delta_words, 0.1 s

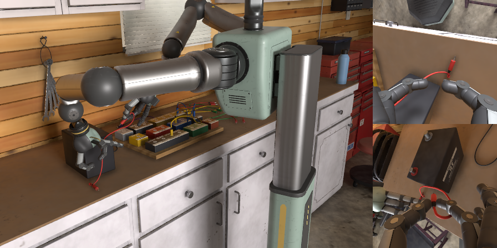R -235 446 1355, -67 73 -15, 30 44 85, 5, tips 0 -14 144, 23 78 145, 0 9 146, -23 78 145. L -325 561 1187, 19 94 30, -63 35 -70, 20, tips 0 20 129, 23 -103 129, 0 -18 131, -23 -98 133. Base. Camera 658, -1 33 94, 100 2 0

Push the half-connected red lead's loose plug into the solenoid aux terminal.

R right 0 tipaway 0 close 5t500523488m500467479r500500500 L left 6 down 32 near 12 tipnear 9 cw 8 tipleft 6 open 1t500501500i500500500m500500500r500496496 B500500500
